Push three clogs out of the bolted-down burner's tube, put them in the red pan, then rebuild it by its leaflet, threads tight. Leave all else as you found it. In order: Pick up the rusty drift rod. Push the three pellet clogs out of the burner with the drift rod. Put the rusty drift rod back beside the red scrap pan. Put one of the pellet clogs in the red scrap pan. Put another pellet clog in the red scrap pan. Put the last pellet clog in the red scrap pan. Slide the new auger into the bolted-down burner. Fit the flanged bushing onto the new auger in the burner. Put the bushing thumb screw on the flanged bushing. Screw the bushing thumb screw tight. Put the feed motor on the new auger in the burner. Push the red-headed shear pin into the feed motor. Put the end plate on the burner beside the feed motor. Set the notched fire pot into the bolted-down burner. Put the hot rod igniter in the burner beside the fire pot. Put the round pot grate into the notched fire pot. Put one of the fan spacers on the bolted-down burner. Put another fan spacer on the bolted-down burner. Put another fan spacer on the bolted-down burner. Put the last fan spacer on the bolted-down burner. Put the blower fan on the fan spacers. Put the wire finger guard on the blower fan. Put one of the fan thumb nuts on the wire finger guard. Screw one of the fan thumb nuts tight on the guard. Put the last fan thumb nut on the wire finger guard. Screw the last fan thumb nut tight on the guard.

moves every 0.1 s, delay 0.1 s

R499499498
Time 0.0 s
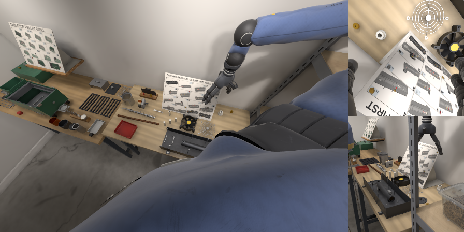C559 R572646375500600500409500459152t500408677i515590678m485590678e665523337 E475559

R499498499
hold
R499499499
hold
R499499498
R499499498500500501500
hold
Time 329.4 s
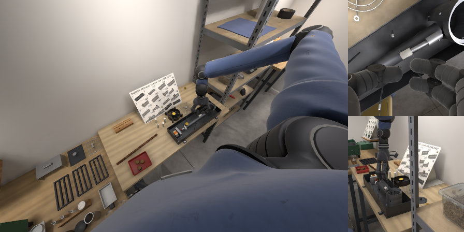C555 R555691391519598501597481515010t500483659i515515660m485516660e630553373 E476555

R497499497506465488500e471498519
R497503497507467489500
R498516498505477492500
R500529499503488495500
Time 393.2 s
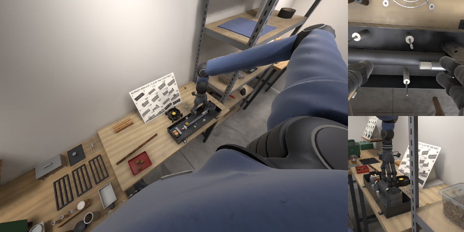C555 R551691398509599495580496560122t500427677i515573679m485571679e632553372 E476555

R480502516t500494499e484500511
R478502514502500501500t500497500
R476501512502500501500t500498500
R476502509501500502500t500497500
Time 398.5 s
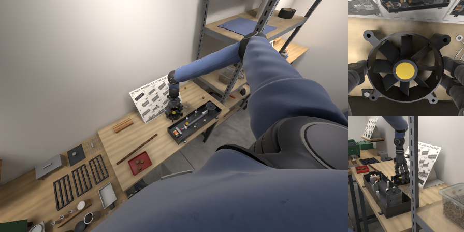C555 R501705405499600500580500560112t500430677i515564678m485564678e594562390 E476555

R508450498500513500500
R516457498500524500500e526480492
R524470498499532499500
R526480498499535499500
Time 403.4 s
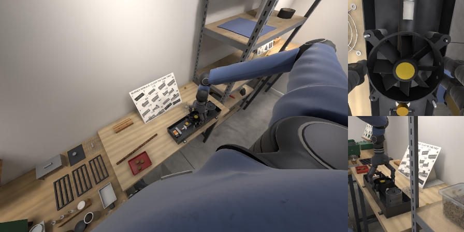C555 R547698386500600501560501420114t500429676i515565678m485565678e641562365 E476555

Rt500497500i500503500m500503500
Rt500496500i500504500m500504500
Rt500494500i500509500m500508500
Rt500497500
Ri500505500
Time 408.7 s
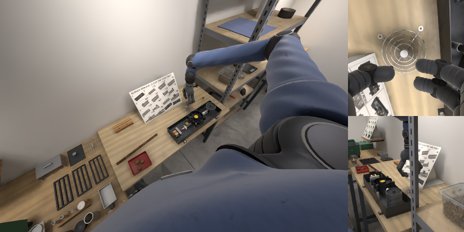C555 R531695427500600499538499407027t500473659i515523660m485523660e616561381 E476555

R499516500t500500499i500499500m500499500
R500516498t500502500i500498500m500498500
R500515498i500501501m500501501
R499508499t500501501i500501500
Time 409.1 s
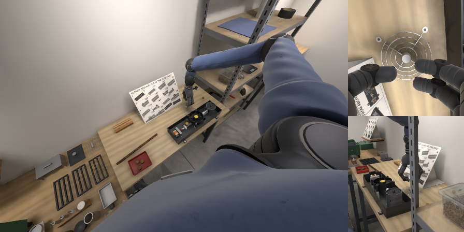C555 R531702428500600500537500407024t500475658i515521660m485521660e614565382 E476555

hold
R499498499
hold
R500500498
R500506498
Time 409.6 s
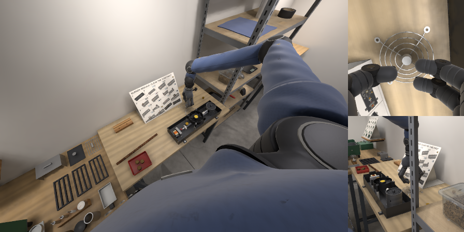C555 R531704428500600500537500407024t500476659i515522660m485522660e614566382 E476555

R500514498
R499519499
R499521499500500500500
R500518498
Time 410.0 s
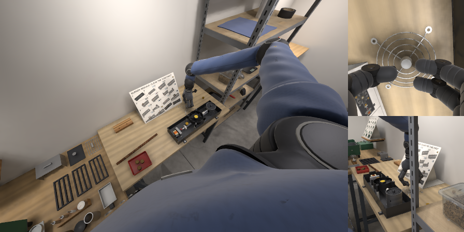C555 R531711428500600500537500407024t500476659i515522660m485522660e611570382 E476555

R500514498
R500507498
hold
hold
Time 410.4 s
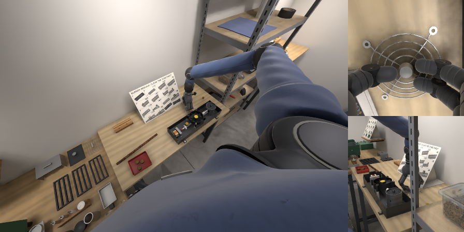C555 R531717428500600500537500407024t500476659i515522660m485522660e611572382 E476555

hold
R499499499
R499500499
R499501499
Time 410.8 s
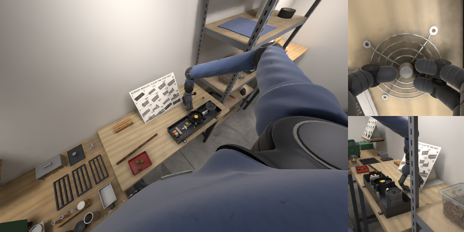C555 R531717428500600500537500407024t500476659i515522660m485522660e610572382 E476555

R499501499
R499502498
R499502498
R500498499
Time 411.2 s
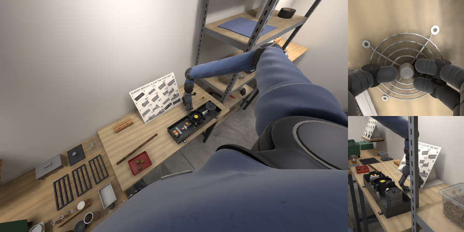C555 R531718428500600500537500407024t500476658i515522660m485522660e610573382 E476555

hold
hold
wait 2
R499498498
hold
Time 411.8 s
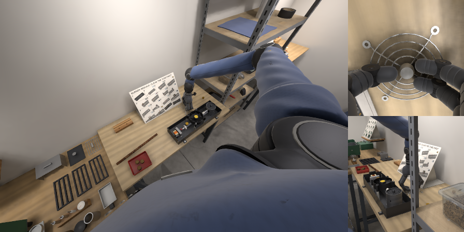C555 R531718428500600500537500407024t500476659i515522660m485522660e610573382 E476555

hold
Rt500505500i500495500m500495500
hold
Rt500505500m500495500
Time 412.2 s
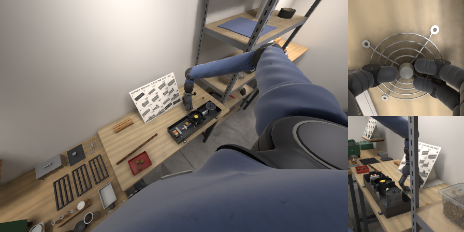C555 R531718428500600500537500407018t500479659i515519660m485520660e610573382 E476555

Rt500504500i500495500m500495500
Ri500495500m500495500
Rt500503500m500495500
Rt500500499i500499499m500498499
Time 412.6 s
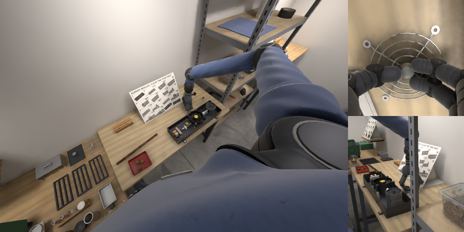C555 R531717428500600500537500407012t500482660i515516661m485516661e610573382 E476555

Rt500503497i500497498m500496497
Rt500506495i500495496m500495496
Rt500505497i500496498m500496497
Rt500506497i500495498m500495498
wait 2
R500486499
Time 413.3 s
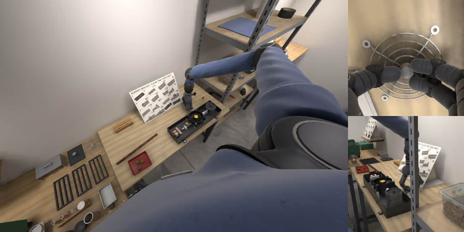C555 R531717428500600500537500407012t500481659i515516660m485515661e610573382 E476555

R500472499
R499457498m500494497
R499448496t500507497
R502443493t500507496i500494497e514473496
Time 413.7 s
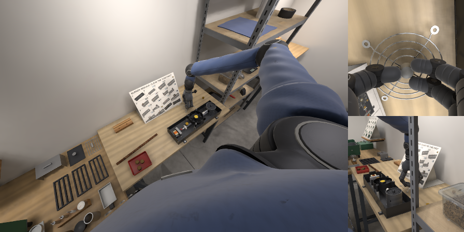C555 R531705427500600500537500407012t500481659i515516660m485515661e616565380 E476555

R504447485t500508496i500493497m500493496
R511463469
R517481453
R521494445i500493496
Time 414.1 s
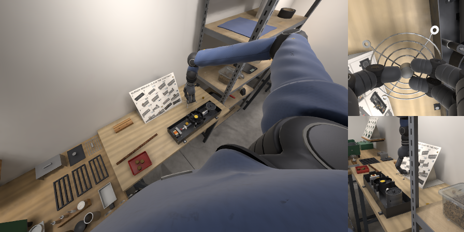C555 R534686418500600501537501407012t500481659i515516661m485515661e627558375 E476555

R521500443e529501480
R520502445e528499480
R518501450
R515501460
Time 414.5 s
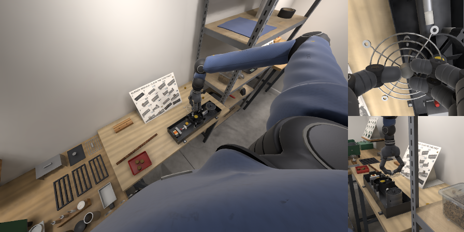C555 R542686396500600501537501407012t500481659i515516660m485515661e639558366 E476555

R510500472
R504499485
hold
R499499499500500499500
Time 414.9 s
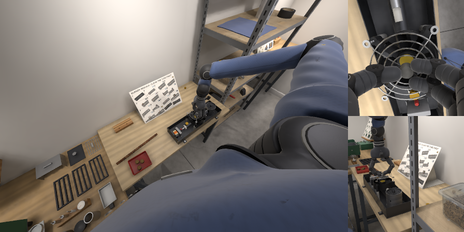C555 R546687386500600501537501407012t500481659i515516660m485515661e642559364 E476555

hold
hold
R500502498500500499500
R500505498501500498500
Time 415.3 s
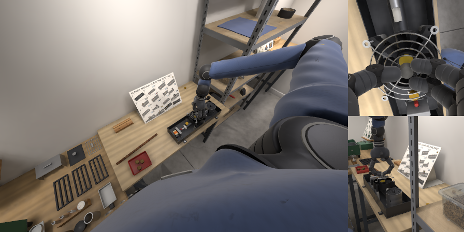C555 R546687386501600501537500407012t500481659i515516660m485515661e641559364 E476555

R499504499
hold
hold
hold
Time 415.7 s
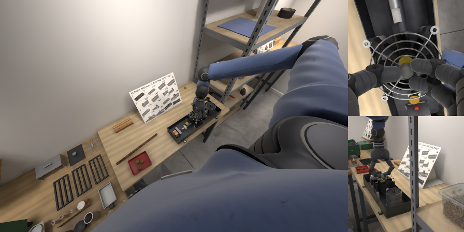C555 R546689386502600501537500407012t500481659i515516660m485515661e640560365 E476555

hold
R499500498
R499503499
R499504499
R499503499
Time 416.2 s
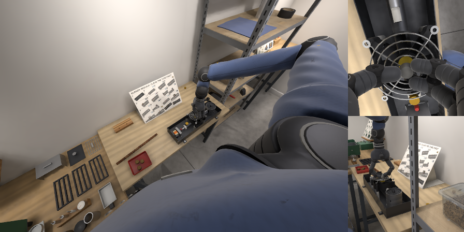C555 R546690386502600501537500407012t500481659i515516660m485515661e640560365 E476555

hold
R500499498
hold
hold
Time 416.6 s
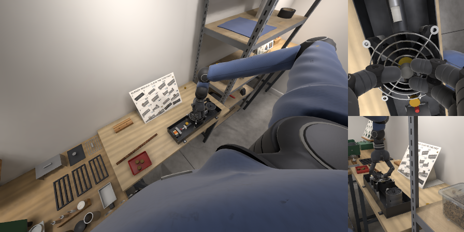C555 R546691386502600501537500407012t500481659i515516660m485515661e640561365 E476555

R499500499
R499502499500501500500
R499503499
R500503499
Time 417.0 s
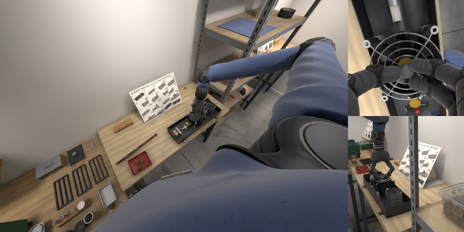C555 R546692386502600501537500407012t500481659i515516660m485515661e639561366 E476555

hold
Rt500506497i500494497m500494497
R499499498t500502499i500498499m500498499
Rt500499500i500501500m500501500
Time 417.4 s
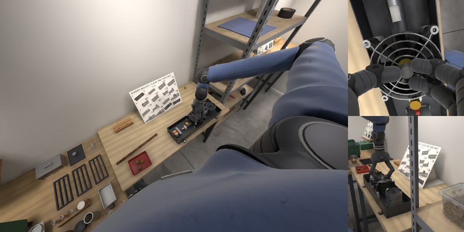C555 R546693386502600501537500407012t500481659i515516660m485515661e639562366 E476555

Rt500498500i500503500m500503500
Rt500496500i500504500m500504500
Rt500495500i500505500m500505500
Rt500497500i500504500m500505500
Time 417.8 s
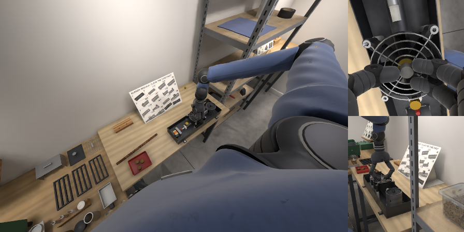C555 R546693386502600501537500407019t500478659i515519660m485519661e639562366 E476555

Rm500503500
hold
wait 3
R499486499
R500475501500499500500
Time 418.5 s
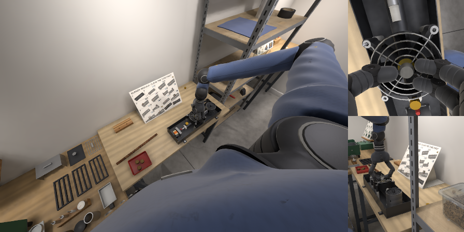C555 R546693386502600501537500407023t500476659i515522661m485521661e640561365 E476555

R506474513500494500500e509486494
R512482527500488500500
R517494540500483500500
R521505548500479500500
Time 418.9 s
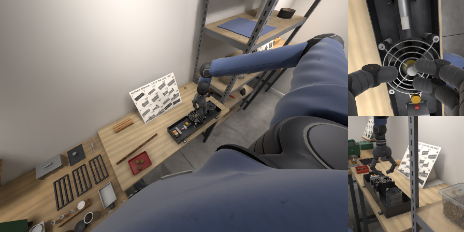C555 R549685392502600502545501411023t500476659i515522661m485521661e642557364 E476555

R522509551500478500500
R522509551500478500500
R522509551501478500500e493499506
R522509551501477500500e489499509
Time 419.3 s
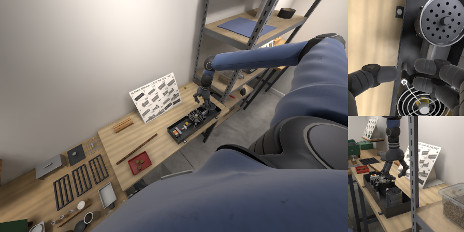C555 R558688414501600501571500429023t500476659i515522661m485521661e642557364 E476555

R522510551501474500500e487502510
R520513550501470500500e483503513
R519516546501467500500e480504515
R515516543501464500500e477504516
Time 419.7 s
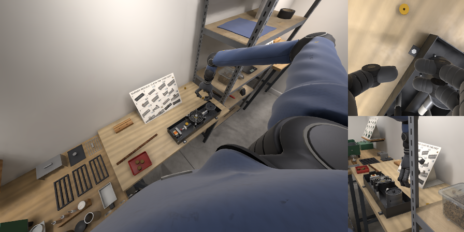C555 R569695439500600500594500467023t500476659i515522661m485521661e634557370 E476555

R513515538501464500500
R511514532501467500500
R508511523501474500500
R505507515501482500500
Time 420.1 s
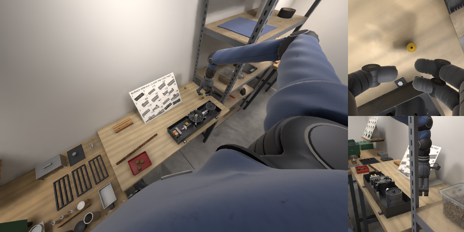C555 R575702454500600499599501517023t500476659i515522661m485521661e625559376 E476555

R502502507501490500500
R501499501
hold
hold
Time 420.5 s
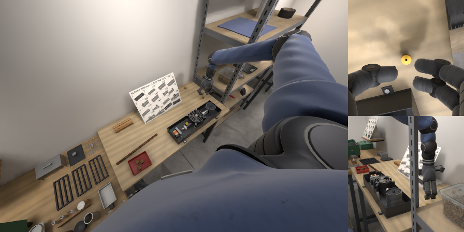C555 R576703457499600500596501529023t500476659i515522661m485521661e623559377 E476555

R499508499
R499517499
R499522499
R498522499501500499500
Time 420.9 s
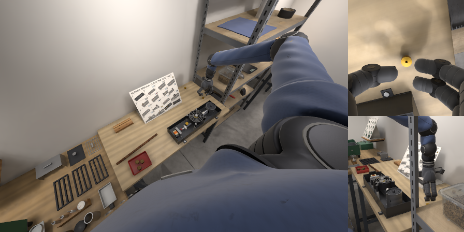C555 R576708458500600500596500529023t500476659i515522661m485521661e621562378 E476555

R499519498
R500515498
R500507499
hold
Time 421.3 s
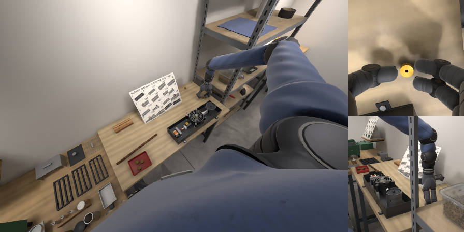C555 R576717457501600500596499529023t500476659i515522661m485521661e618566379 E476555

hold
R499498498t500506500i500495500m500495500
Rt500507500
Ri500494500m500494500
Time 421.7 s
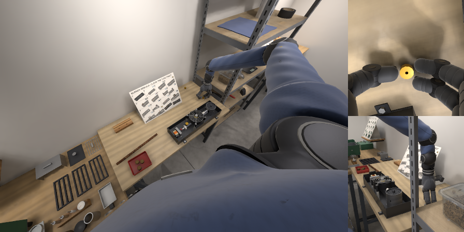C555 R575717457500600500596499529016t500480659i515519661m485519661e619566379 E476555

Rt500504499i500494499m500494499
Rt500498500i500494500m500498500
Ri500495499m500500499
Ri500495500
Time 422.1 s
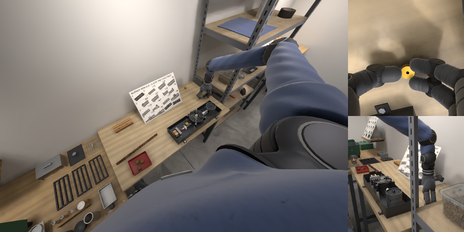C555 R575717458500600500596499529011t500481659i515513661m485515661e619566379 E476555

Ri500494499
hold
Rt500503499i500500499m500499500
Rt500504498i500500499m500497499
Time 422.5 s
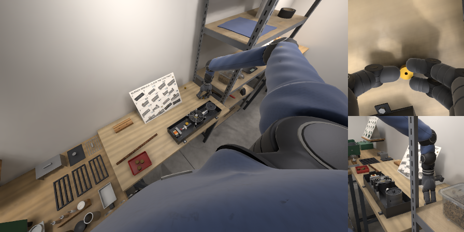C555 R575717458500600500596499529010t500480659i515509660m485516660e619566379 E476555

hold
Rt500503498i500499499
Rt500504499i500498499
Ri500497499m500495498
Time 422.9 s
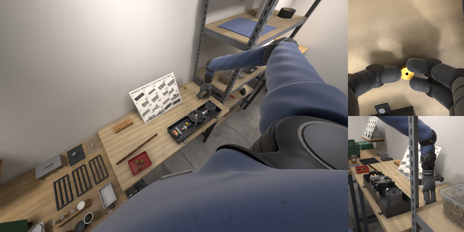C555 R575717458500600500596499529009t500482658i515510659m485516660e619566379 E476555

Rt500504499
Rm500494498
R499497498
R498490495500499500500m500494497
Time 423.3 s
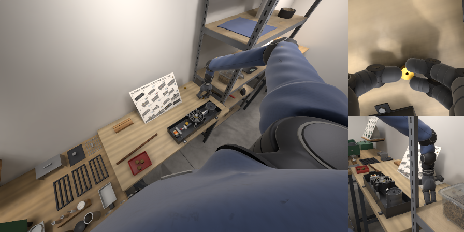C555 R575717457500600500596499529008t500482659i515508659m485516661e619566379 E476555

R495482489500497500500
R489477477500493500500
R484475466500490500500e516483491
R480473459500488501500t500505498m500493496
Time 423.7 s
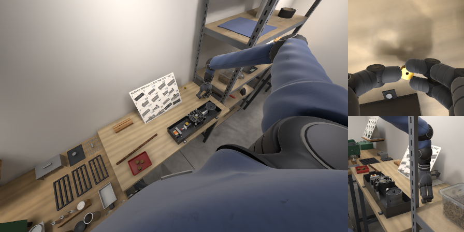C555 R571709449500600501593499538007t500482659i515508659m485516661e625560375 E476555

R479472458500488501500m500492496
R479473457500487500500t500506497i500498499
R479473457499487500500m500491495
R479473457499487500500t500506497
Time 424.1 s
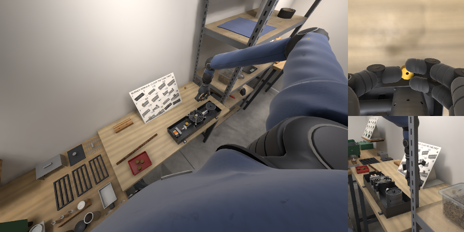C555 R562698432500600502584499554007t500483659i515508659m485516661e634554370 E476555

R479474457499487500500
R479473457499487500500e508490495
R479474457499487500500e506489495
R480477459499488500500
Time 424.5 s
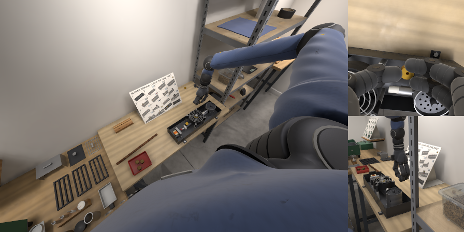C555 R553687414499600503572498570007t500483659i515507659m485516661e638550367 E476555

R482485464499490500500
R489500478499493500500
R495512491t500505498i500500501
R499511498
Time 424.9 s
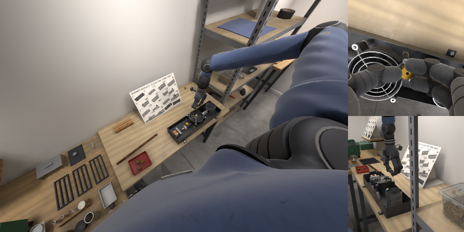C555 R549687404499600502564499577007t500483659i515507659m485516661e638550368 E476555

Rt500504498
hold
Ri500501501
hold
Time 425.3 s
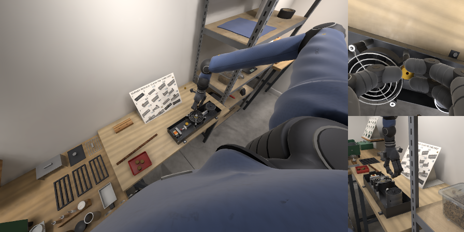C555 R549688404499600502564499577007t500483659i515507659m485516661e638550367 E476555

hold
R498502499504500495500
R498505499507500491500
R497503498505500493500
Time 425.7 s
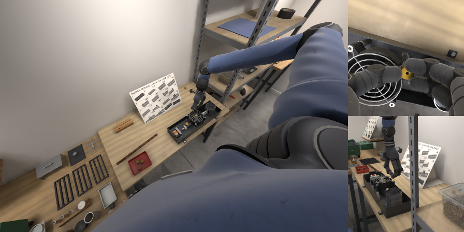C555 R548689404505600507564492577007t500483659i515507659m485516661e633551371 E476555

Rt500505498i500500501m500490494
R500498498501500499500i500501501m500491494
Rt500504498m500491495
hold
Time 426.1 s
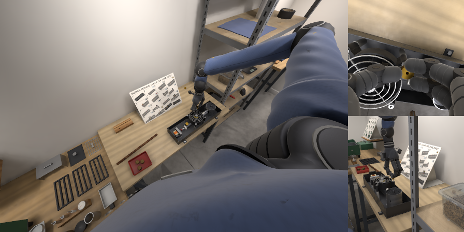C555 R549689404508599509563488576006t500483659i515507660m485516661e632551371 E476555

hold
R499500499
R499502499
R500503499
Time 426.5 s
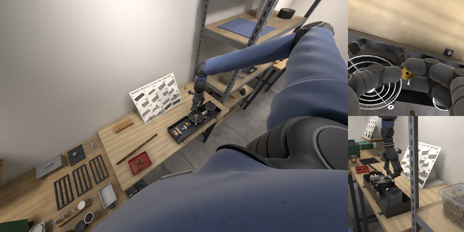C555 R549690404508599509563488576007t500483659i515507659m485516661e632551372 E476555

R500503498e500501501
R500503498e500500502
R500503498
R500503498
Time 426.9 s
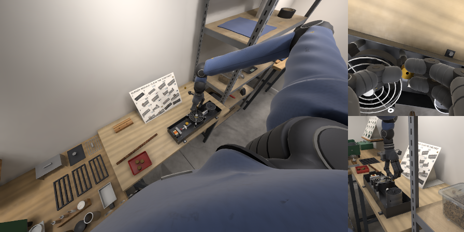C555 R549691404508599509563488576007t500483659i515507659m485516661e631550372 E476555

R500498499t500505497m500491494
Rt500506497
Rm500490494
R500498498
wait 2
Rm500491494
Rt500503499i500500501m500495498
Rt500499500i500501500m500501500
Rt500498500i500502500m500502500
Rt500497500i500504500m500503500
